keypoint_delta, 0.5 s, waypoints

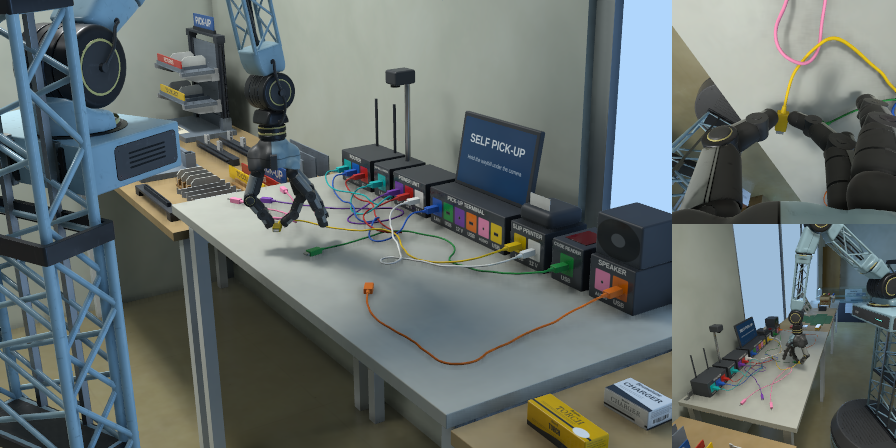R -150 637 1868, 1 100 -5, 100 0 7, 12, tips 0 -20 175, 30 101 174, 0 15 176, -30 96 176. Base. Camera 705, -1 33 94, 100 4 0

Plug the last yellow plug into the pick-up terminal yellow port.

R501488501510501498487501497t500513495i500494503m500481492r500498501 B500500500
